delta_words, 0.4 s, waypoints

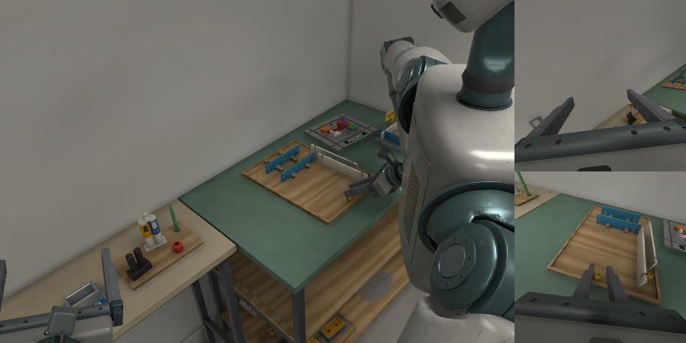R 234 850 1023, -62 64 46, 60 0 80, 29. L -342 432 396, -40 7 91, 88 30 36, 128. Base. Camera 901, -5 59 81, 100 9 0

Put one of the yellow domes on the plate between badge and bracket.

R left 2 down 21 tipaway 0 L right 0 tipaway 0 B500500500
